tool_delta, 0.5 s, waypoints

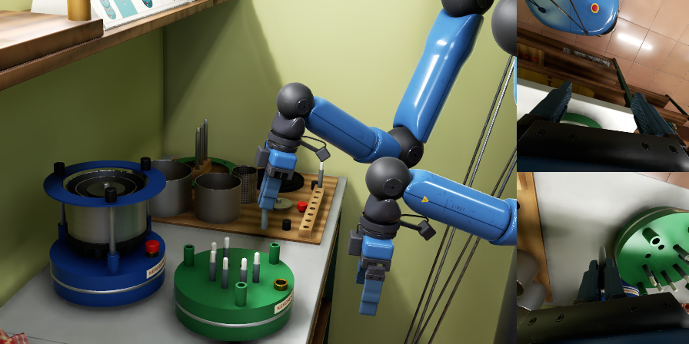R 44 552 1259, -21 98 -3, 19 1 -98, 12. L 226 619 1022, -6 100 0, -8 0 -100, 94. Base. Camera 719, 2 36 93, 100 -5 0

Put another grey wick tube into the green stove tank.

R445594516499500500488 L500500500 B500500500
